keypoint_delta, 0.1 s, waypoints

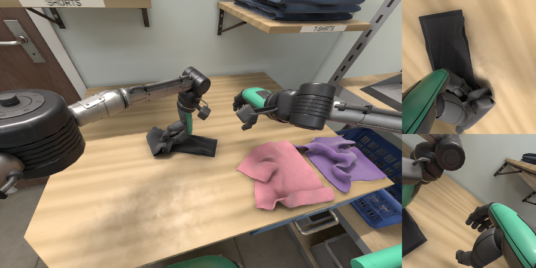R 134 299 354, -7 95 30, -23 -31 92, 52, tips 15 13 124, 21 80 125, 4 80 125, -13 80 122, -28 83 110. L -104 397 335, -80 52 -29, -49 -85 -17, 5, tips 17 -36 124, 21 -57 125, 4 -54 126, -12 -50 122, -28 -51 109. Base. Head -12 36. Camera 1233, 3 73 68, 100 -4 0

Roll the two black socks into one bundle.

R499500500498498503502501496i500500500m500499500r500500500l500499500 L502501501502505502497496500t499488497i500504499m500505498r500499500l500499500 B500499500 E502496
